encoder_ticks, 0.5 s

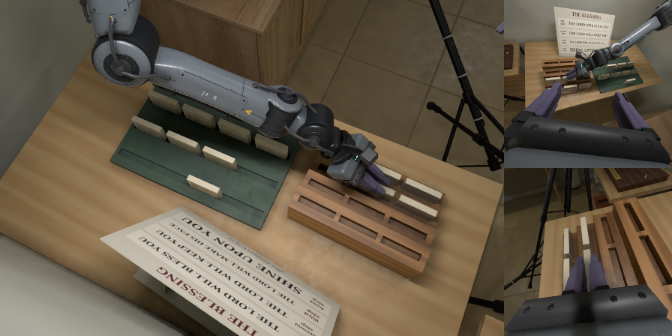R joints 8 22 -48 76 8 -22 -149, 515 -103 103, 72 27 -64, 34 -94 0, 13. L joints 60 57 -72 108 -52 20 -131, 438 115 407, -5 -78 -63, -100 2 5, 94. Torso joints 757. Base. Camera 587 -453 998, -30 19 -94, 66 75 -6
2137,2293,1498,2917,2135,1794,353,13,2726,2701,1226,3280,1461,2275,555,94,757,0,0,2048

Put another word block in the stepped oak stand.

2138,2292,1497,2914,2135,1795,353,32,2726,2701,1226,3280,1461,2275,555,94,757,0,0,2048
